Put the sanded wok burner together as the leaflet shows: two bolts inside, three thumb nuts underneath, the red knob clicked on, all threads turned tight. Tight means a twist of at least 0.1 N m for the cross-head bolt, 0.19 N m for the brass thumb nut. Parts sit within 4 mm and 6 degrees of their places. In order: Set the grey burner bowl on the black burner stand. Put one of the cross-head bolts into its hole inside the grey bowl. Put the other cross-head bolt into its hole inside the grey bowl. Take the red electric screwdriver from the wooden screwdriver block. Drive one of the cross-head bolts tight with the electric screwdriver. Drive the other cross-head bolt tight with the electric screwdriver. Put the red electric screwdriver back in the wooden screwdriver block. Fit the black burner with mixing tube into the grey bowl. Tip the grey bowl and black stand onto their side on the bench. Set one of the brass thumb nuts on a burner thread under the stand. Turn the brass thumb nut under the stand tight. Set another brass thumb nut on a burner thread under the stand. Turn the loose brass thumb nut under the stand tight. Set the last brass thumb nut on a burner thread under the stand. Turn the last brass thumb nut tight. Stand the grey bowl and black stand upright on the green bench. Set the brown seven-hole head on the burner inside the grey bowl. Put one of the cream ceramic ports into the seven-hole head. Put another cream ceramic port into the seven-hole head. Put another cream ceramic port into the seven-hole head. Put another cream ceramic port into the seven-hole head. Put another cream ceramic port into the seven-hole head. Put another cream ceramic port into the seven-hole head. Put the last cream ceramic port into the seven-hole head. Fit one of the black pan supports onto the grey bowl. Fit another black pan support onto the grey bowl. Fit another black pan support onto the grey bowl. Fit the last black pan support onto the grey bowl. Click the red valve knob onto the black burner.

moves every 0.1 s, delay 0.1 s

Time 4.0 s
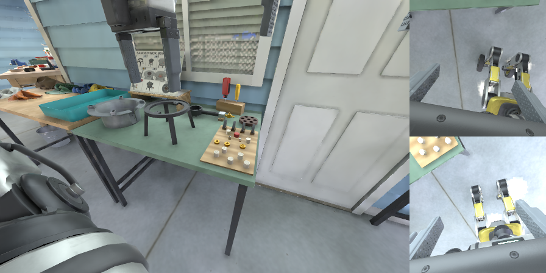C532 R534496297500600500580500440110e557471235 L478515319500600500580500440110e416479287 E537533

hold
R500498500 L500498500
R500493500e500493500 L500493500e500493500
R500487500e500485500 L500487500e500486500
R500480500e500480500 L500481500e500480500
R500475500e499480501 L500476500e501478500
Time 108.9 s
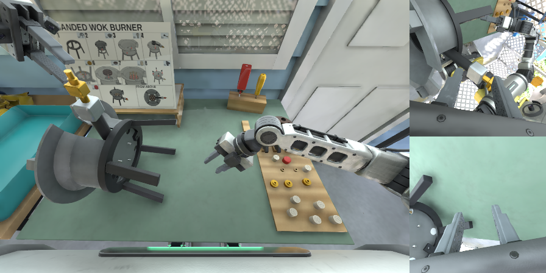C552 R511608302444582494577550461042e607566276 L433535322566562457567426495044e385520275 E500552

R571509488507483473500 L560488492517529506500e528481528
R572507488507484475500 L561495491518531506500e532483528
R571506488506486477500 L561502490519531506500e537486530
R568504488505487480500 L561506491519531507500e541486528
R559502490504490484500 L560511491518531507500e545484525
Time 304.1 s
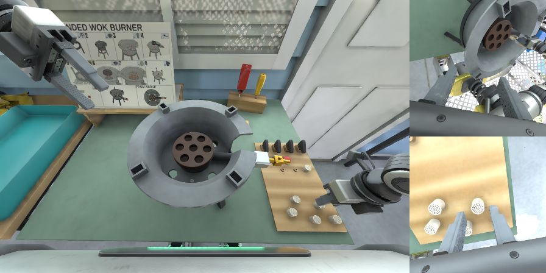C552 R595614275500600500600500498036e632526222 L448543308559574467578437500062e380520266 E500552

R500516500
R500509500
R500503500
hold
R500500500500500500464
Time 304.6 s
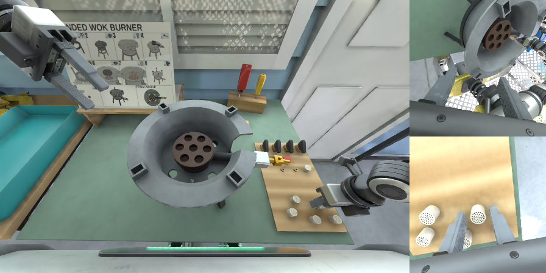C552 R594621275500600500600500499036e632527227 L448543308559574467578437500062e380520266 E500552

hold
hold
hold
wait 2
R500487500
R499472501
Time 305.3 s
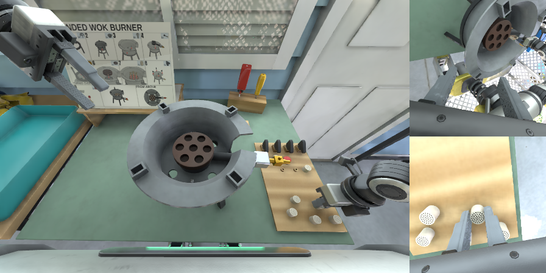C552 R594620275500600500600500499021e632527227 L448543308559574467578437500062e380520266 E500552

R495457508
R490449516e500504496
R483447522499501500500
R476448527
R469452530500501500500
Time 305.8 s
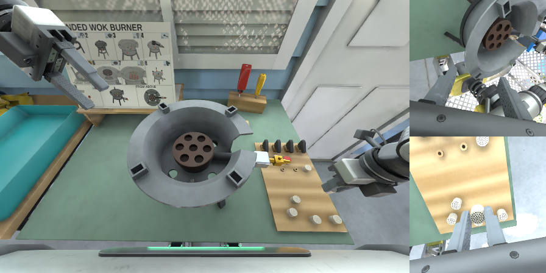C552 R589596283500600500600500498021e632527224 L448543308559574467578437500062e380520266 E500552

R464455530500501500500
R460458529500502500500
R456460528
R452463525500501501500e480485566
R450465523500501501500e472481564
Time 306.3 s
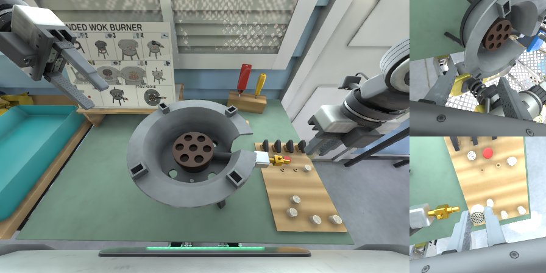C552 R568573298500600500600500495021e630527255 L448543308559574467578437500062e380520266 E500552

R448468520500502500500
R445471518
R443474515
R441477513500501501500
R439482510e447480538
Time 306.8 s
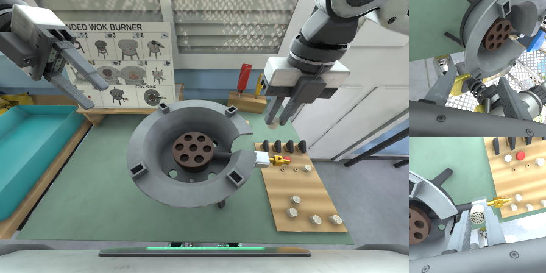C552 R540556307500600500600500493021e611516286 L448543308559574467578437500062e380520266 E500552

R438485509e445481532
R437491506e443485527
R436497503
R438508500
R444519499
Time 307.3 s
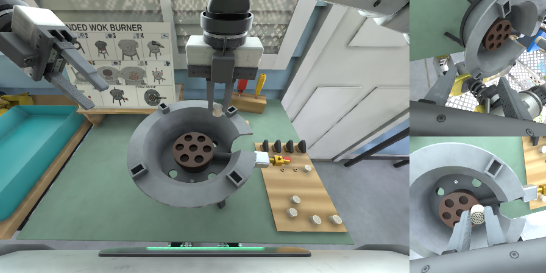C552 R506552310500600499600500492021e580508303 L448543308559574467578437500062e380520266 E500552

R459532498
R476539499
R490538500
R497530500
R500517499
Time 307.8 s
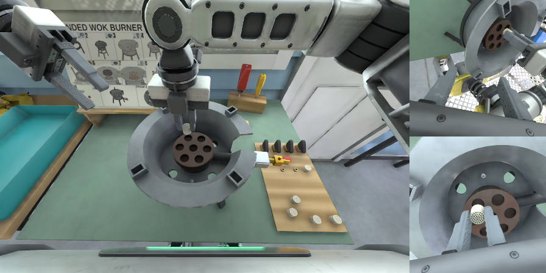C552 R490568310499600500600501492021e563515308 L448543308559574467578437500062e380520266 E500552

R501506500e500500500
Re501496499
hold
hold
R500500500
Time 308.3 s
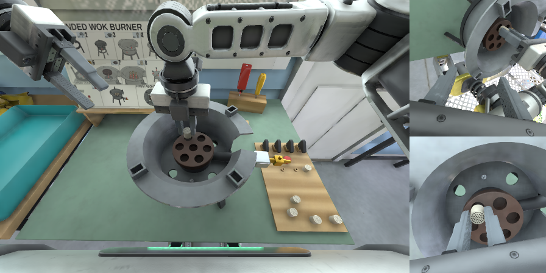C552 R491571309499600500600501492021e563516308 L448542308559574467578437500062e380520266 E500552

R500502500
R500504499
R500505499
R500505499
R500505500
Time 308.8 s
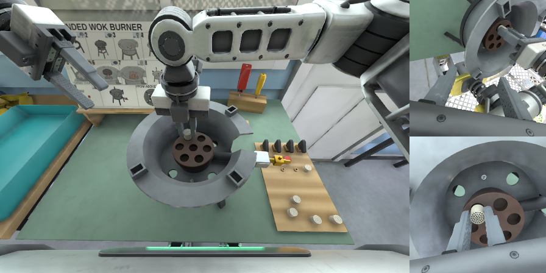C552 R491572309499600500600501492021e563516308 L448542308559574467578437500062e380520266 E500552

R500505500
R500504500
R500504500
R500505500
R500505500
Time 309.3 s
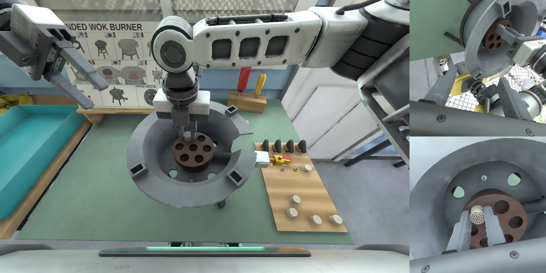C552 R491575309499600500600501492021e563518308 L448542308559574467578437500062e380520266 E500552

hold
hold
hold
R500500500500500500510
R500500500500500500506
hold
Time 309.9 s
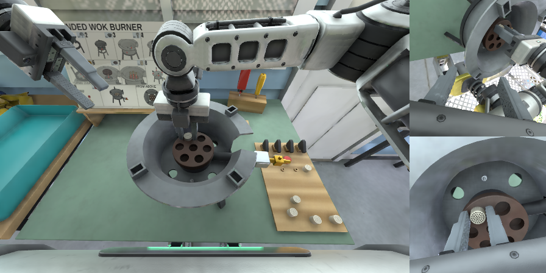C552 R491576309499600500600501492029e563519308 L448542308559574467578437500062e380520266 E500552

hold
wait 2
R500494500
R500482500
R505475498500500500509
R514478493
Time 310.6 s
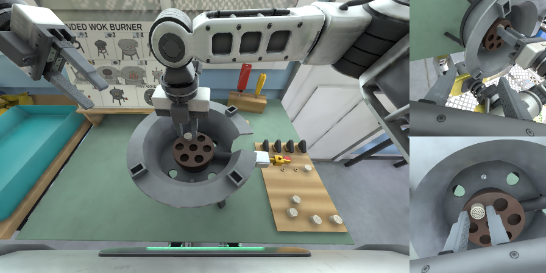C552 R491571309499600500600501492027e563517308 L448542308559574467578437500062e380520266 E500552

R529483488
R545484484
R557487483
R562491485500500499500e560497478
R564496488e562501471
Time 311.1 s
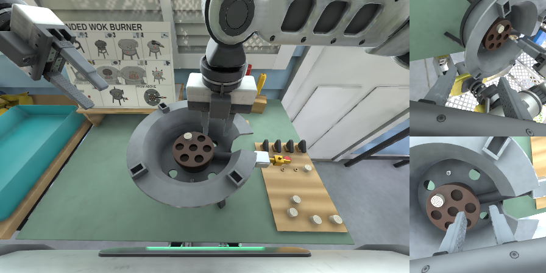C552 R512562302499600500600501492036e581513304 L448542308559573467578437500062e380520266 E500552

R565501491e562506464
R566507494
R566511496
R565516499499499499500
R563520502500498499500
